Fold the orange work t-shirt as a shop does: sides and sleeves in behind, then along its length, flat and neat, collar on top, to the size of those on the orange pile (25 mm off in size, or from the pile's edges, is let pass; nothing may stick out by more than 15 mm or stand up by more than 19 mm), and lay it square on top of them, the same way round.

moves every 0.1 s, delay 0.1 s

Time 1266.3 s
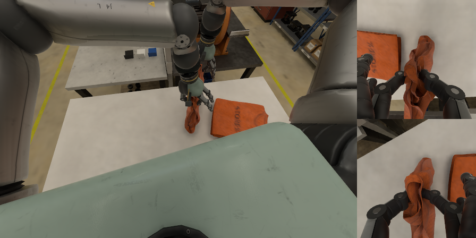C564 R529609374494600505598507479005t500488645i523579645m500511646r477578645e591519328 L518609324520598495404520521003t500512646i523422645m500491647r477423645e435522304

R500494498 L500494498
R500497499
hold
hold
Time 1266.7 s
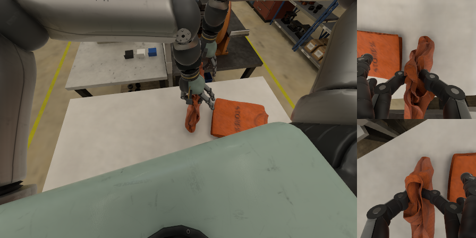C564 R529607374494600505597507479005t500488645i523579645m500511646r477578645e591517328 L518607324520598495404520521003t500512646i523422645m500491647r477423645e435521304

hold
hold
hold
hold
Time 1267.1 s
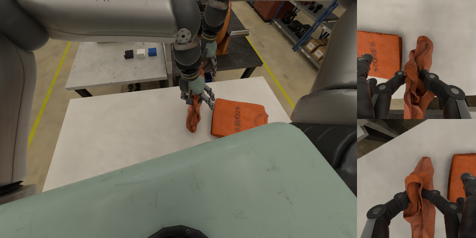C564 R529607374494600505597507479005t500488645i523579645m500511646r477578645e591517328 L518607324520598495404520521003t500512646i523422645m500491647r477423645e435521304

hold
hold
hold
hold
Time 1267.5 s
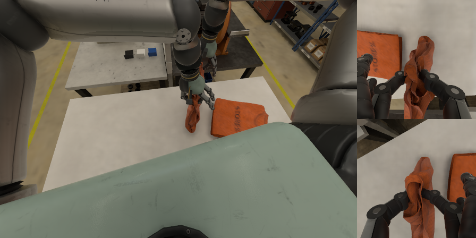C564 R529607374494600505597507479005t500488645i523579645m500511646r477578645e591517327 L518607324520598495404520521003t500512646i523422645m500491647r477423645e435521304

hold
hold
hold
hold
B499498500
